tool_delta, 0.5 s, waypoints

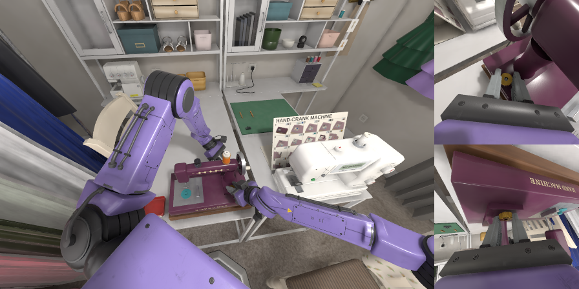R 66 597 294, -45 69 57, -79 -1 -61, 25. L 47 597 410, 59 71 -38, -56 1 -83, 25. Base. Camera 720, 0 74 68, 100 0 0

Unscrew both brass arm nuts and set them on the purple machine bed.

R495503495541500537520 L501501497461501538520 B500500500
